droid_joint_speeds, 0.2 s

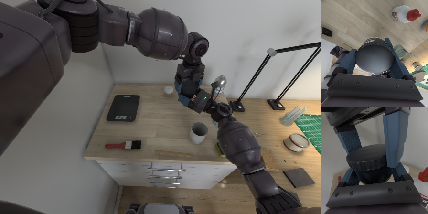R joints 14 15 -12 93 -74 40 -81, 597 -96 214, 53 84 14, 84 -54 0, 75. L joints 96 17 -95 70 103 -71 -88, 595 -97 258, 1 0 -100, 39 -92 1, 84. Torso joints 373. Camera 136 3 618, 68 3 -74, 4 -100 0

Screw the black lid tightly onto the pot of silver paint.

[0.00, 0.01, -0.01, 0.01, -0.02, -0.02, 0.03, 0.27, -0.02, 0.00, 0.04, 0.03, -0.08, -0.04, -1.55, 0.22, 0.003]
